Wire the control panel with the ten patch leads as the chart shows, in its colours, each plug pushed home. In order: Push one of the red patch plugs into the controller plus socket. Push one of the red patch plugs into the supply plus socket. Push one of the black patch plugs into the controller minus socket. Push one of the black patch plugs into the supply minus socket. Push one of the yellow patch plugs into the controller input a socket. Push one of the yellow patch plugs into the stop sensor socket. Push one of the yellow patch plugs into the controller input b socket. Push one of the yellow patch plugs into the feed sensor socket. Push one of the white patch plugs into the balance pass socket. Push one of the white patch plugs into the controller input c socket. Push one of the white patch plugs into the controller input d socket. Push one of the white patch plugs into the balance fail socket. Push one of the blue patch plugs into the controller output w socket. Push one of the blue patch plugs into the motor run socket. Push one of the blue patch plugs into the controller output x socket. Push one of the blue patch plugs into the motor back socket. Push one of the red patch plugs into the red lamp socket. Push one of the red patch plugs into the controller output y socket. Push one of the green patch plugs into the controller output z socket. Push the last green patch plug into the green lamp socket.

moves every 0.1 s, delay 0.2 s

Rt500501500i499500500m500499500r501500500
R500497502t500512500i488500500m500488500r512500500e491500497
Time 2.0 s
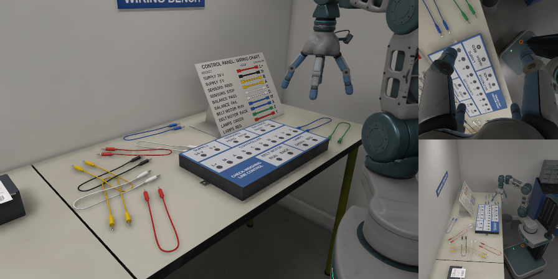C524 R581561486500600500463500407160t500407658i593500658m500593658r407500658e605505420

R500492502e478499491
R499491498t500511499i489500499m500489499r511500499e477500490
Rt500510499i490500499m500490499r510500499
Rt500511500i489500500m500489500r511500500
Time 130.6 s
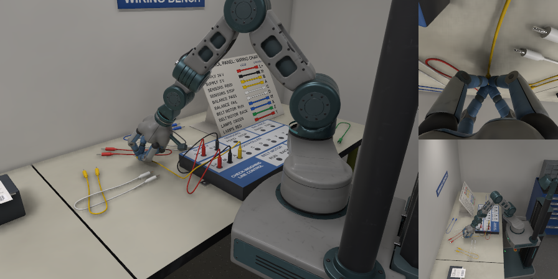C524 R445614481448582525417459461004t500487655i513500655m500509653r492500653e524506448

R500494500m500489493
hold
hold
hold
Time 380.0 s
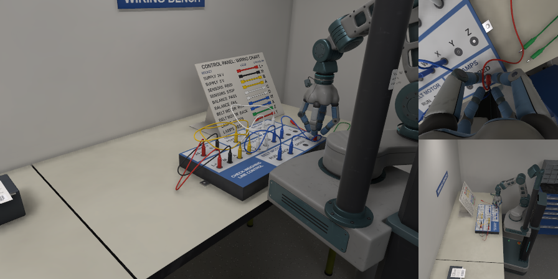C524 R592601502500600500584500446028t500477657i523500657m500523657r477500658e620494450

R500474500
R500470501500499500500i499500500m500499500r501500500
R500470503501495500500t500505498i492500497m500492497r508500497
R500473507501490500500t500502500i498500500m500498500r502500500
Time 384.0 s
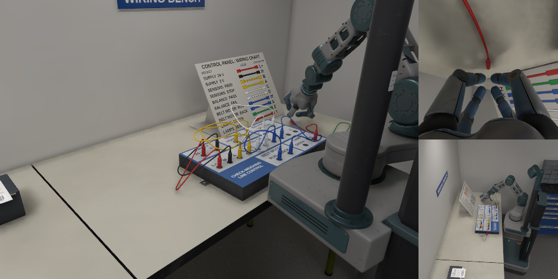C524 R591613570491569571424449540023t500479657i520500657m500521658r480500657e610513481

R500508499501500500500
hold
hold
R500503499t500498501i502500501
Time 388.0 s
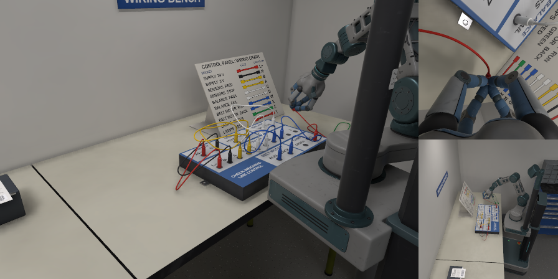C524 R586598555464586536463451579003t500486655i513500655m500508652r491500653e625503474

R494495480473508513500m500471477e510508522
R494495479473508513500
R494496478473508512500
R494498478472508511500
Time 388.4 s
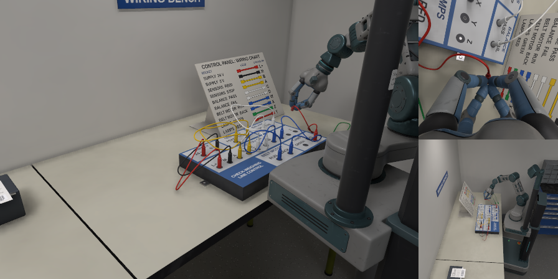C524 R584595545449586509481479596003t500486655i513500655m500508652r491500653e629505482

R493500477471507510500
R494500477471507509500
R493501476471506508500
R492503473471505507500
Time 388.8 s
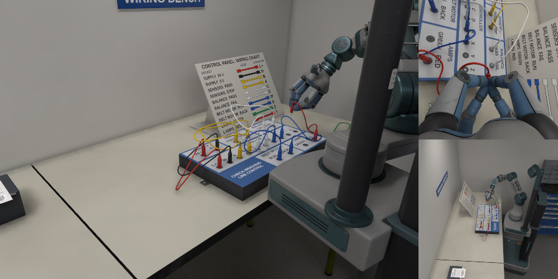C524 R581594535436575483493517598003t500486655i513500655m500508652r491500653e632511494

R491507470474504505500
R491512470484503503500
R492515472494501502500t500521487i469500476m500474480r527500479
R496514482t500517490i474500482m500479485r522500485
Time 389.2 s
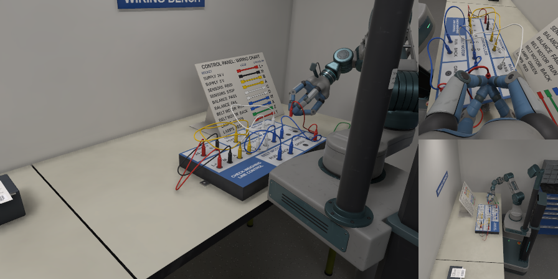C524 R577595522429559462498552585003t500486655i513500655m500508652r491500653e633517501

R499512494t500519488i471500479m500476482r525500482
R500508501t500518489i472500480m500477483r524500483
R500504501t500513493i479500487m500484490r517500489
Rt500509496i486500492m500490495r510500494
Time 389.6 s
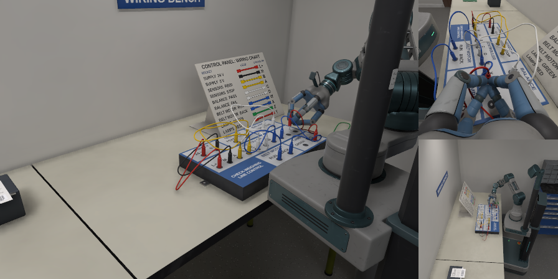C524 R576601516428557461497554584003t500485655i513500655m500508652r491500653e634518501

hold
R500500500m500489494r511500494
hold
hold
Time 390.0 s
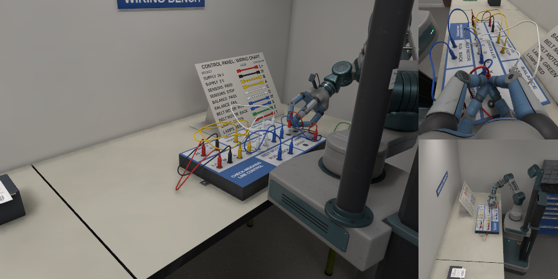C524 R576602516428557461497554584004t500486655i513500655m500509653r490500654e634518501

R499504500499500499500
R499508500
R499509500
R500507500
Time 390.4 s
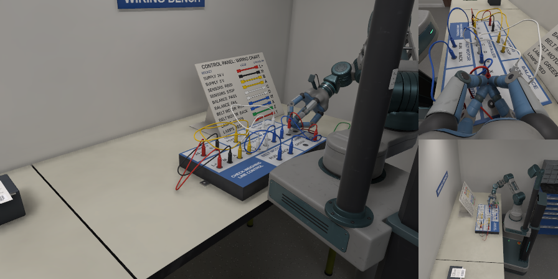C524 R575603516428558461498555584004t500486655i513500655m500509653r490500654e633519502

R500504500
hold
hold
R502502500500501498500
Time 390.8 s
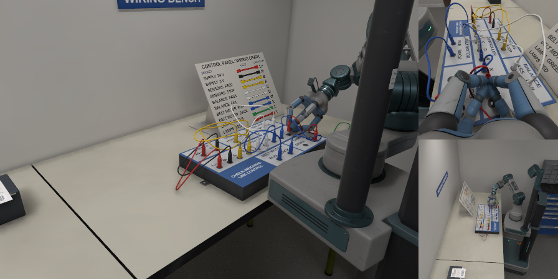C524 R575605516428558461498554584004t500486655i513500655m500509653r490500654e633520503

R503503500500501496500
R502504500501501495500t500511495i482500490m500487492r514500492
R500505500502501495500t500513493i478500487m500483489r518500489
R499506500502501495500t500516490i474500483m500479485r522500485
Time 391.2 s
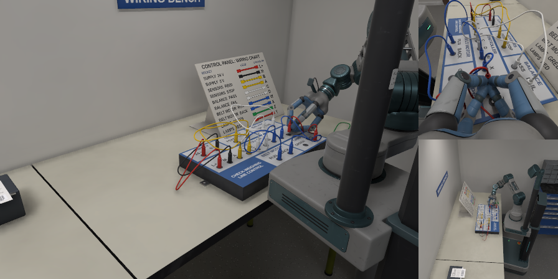C524 R576606516430561462501554584004t500486655i513500655m500509653r490500654e633518501

R499504500502500495500t500515491i475500484m500480486r521500486
Rt500511495i482500490m500486492r514500492
Rt500513493i478500486m500483489r518500489
Rt500516490i474500482m500479485r522500485
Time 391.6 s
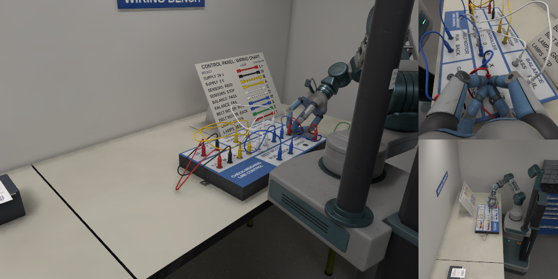C524 R576607517433565464504552585003t500486655i513500656m500508653r490500654e631516499

Rt500519488i470500479m500475482r526500481
Rt500522485i465500473m500470476r530500476
R500501500t500524484i464500471m500469475r532500474
R500500500
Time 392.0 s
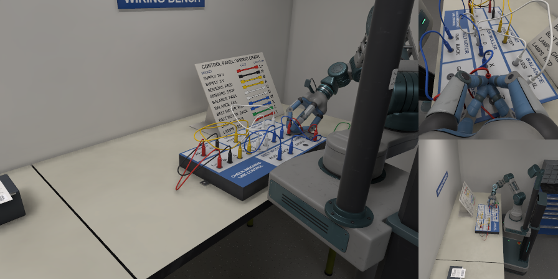C524 R576607517434565464504552585002t500486655i513500656m500507653r491500654e631516499

R500498499
hold
R500498500t500519488i469500478m500476482r526500481
Ri470500479r525500482
Rt500521486i467500475m500473479r528500478
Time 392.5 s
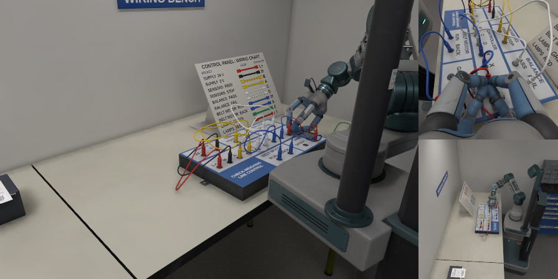C524 R576607516434566464505552585002t500486655i514500656m500507653r491500654e631516499

Rt500523484i464500471m500470475r532500474
hold
R500501500
R500503500
Rt500519488i469500478m500476482r526500481
Rt500518490i471500480m500477484r524500483
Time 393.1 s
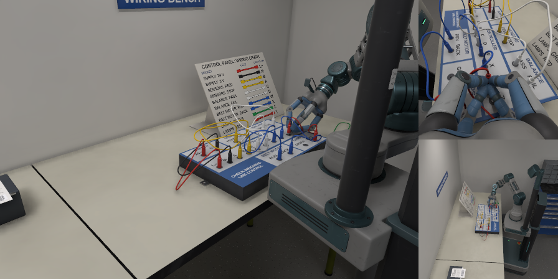C524 R576607516434566464505552585002t500486655i514500656m500507653r491500654e631516499

Rt500519488i470500478m500476482r526500481
R500501500i469500478
Rt500514492i477500485m500483488r519500488
Rt500503499i493500496m500499499r503500498
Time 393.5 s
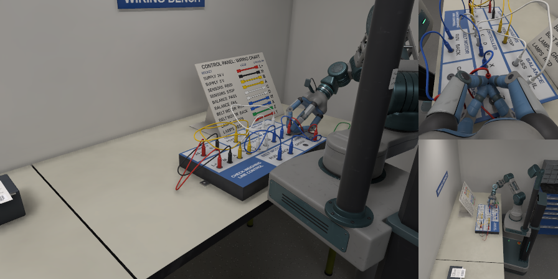C524 R576607516434565464504552585002t500486655i514500656m500508653r491500654e631516499

Rt500495502i505500501m500510504r491500503
Rt500494502i507500502m500511504r490500503
Rt500493502i507500502
Rt500490502i510500502m500509502r491500502
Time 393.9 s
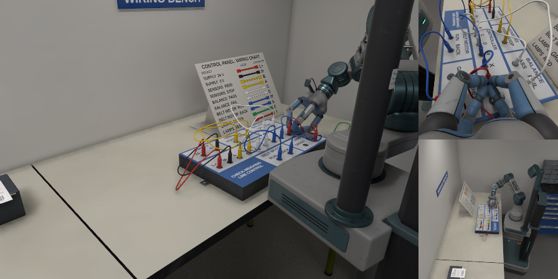C524 R576607517434566464505552585008t500485656i515500656m500512655r486500655e631516499

R500497499t500491502i509500502m500507501r491500502
R499494499501500498500t500493501i504500500m500508501r490500502
R496491498507500486500i500500499r492500502
R492488496514500473500i498500499m500501500
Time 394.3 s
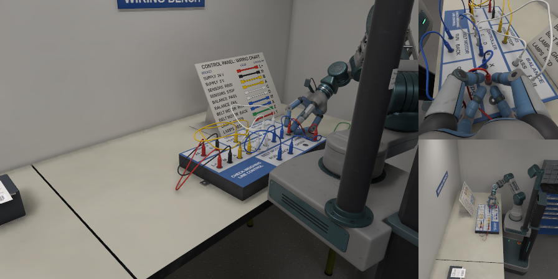C524 R576606516434566464505552585027t500475658i525500658m500522657r478500657e630514498

R490487493518499467500
R490490494519499466500t500505498i493500497m500493497r507500497
R491493495519500465500t500515493i480500490m500479490r523500489
R491494494518500467500t500517491i476500487m500475486r528500485
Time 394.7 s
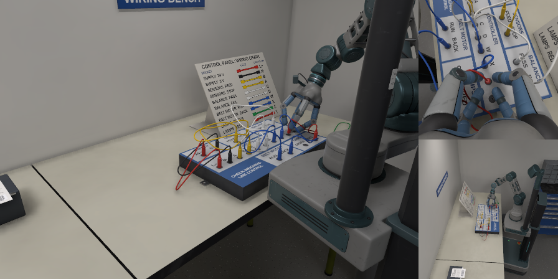C524 R574603515464591480520529594031t500474658i524500657m500524658r473500658e616498476

R493495496512500479500t500501502i504500503m500500503r501500502
Rt500490505i512500506m500507506r490500506
Rt500500501i496500499m500499500r502500500
Rt500516491i474500485m500477485r523500485
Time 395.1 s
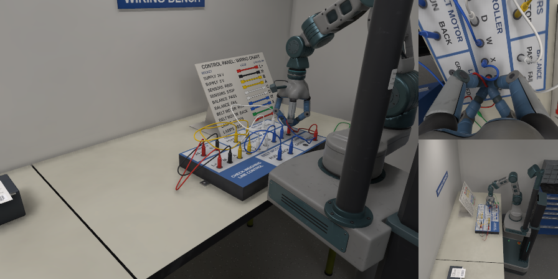C524 R572601514500600499525501597007t500485654i513500653m500510653r488500653e608494468

Rt500526484i461500472m500465472r537500472
Rt500493503i508500504m500508504r492500504
Rt500502499i493500497m500494497r507500497
Rt500512493i479500486m500479486r521500486
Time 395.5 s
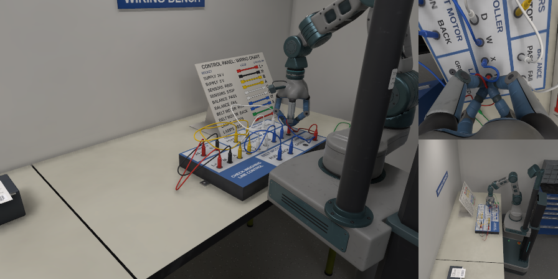C524 R572601514500600500525500597001t500488653i509500652m500508652r491500652e608494468

Rt500521487i469500476m500470477r531500477
Rr529500477
R500502500
R500505500r529500477
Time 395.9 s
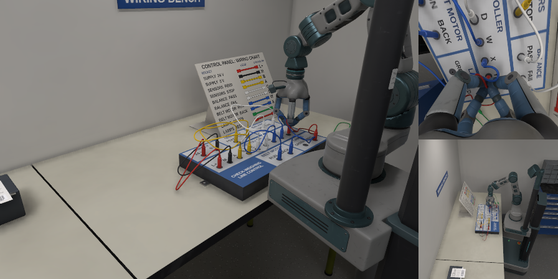C524 R572601514500600500525500597001t500488653i510500653m500508652r491500652e608494468

R500507500
R500509499m500471477
R500511499
R501512499
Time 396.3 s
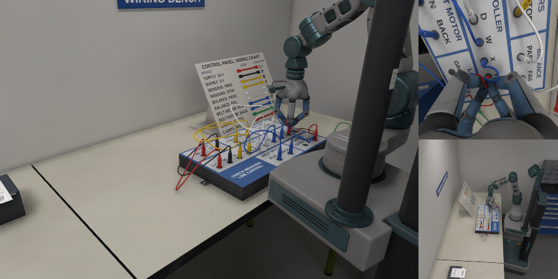C524 R572601514500600500525500597000t500488653i509500653m500507652r491500652e608494469

R501512499
hold
hold
R500504500
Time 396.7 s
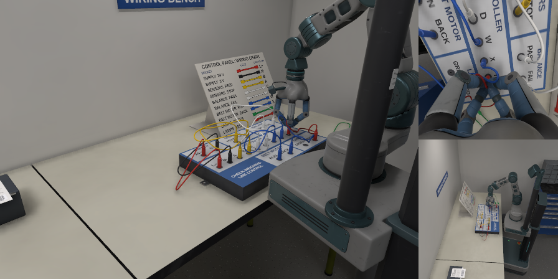C524 R572602514500600500525500597001t500488653i509500652m500508652r491500652e608494469

R501500500
R500502500
R500506500
R500509500
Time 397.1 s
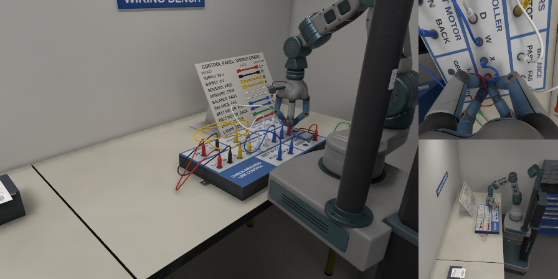C524 R572602515500600500525500597000t500488653i509500652m500507652r491500652e608494469

R500511499
R500511499
hold
hold
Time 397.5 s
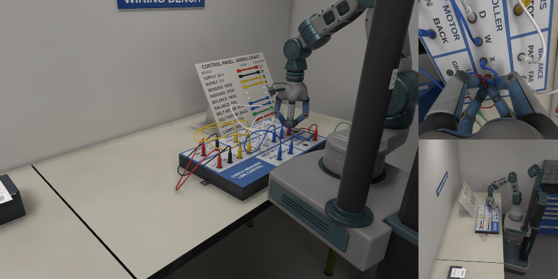C524 R572603515500600500525500597000t500488653i509500652m500508652r491500652e607494470

R500504499
R501501499i471500478r529500478
R501501499t500512493i479500486m500480486r521500486
R500500499t500499500i498500498m500499498r501500498
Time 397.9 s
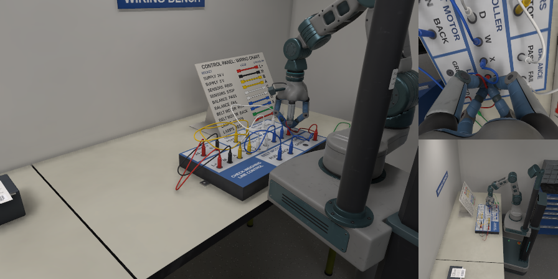C524 R572603515500600500525500597001t500488653i509500652m500508652r491500652e608494470

R500497499t500490504i512500504m500514504r487500504
R500493499t500488505i515500505m500517505r485500505
R500486499t500488504i515500505m500517505r485500505
R499480500t500492503i507500503m500508503r493500503
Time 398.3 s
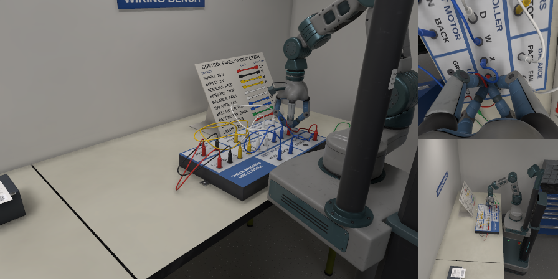C524 R572601514500600500525500597017t500481656i517500655m500517655r483500655e608494469

R499474501t500495502i502500501m500502501r498500501
R500470501i499500500
R500469500m500499500
R500470500t500502499
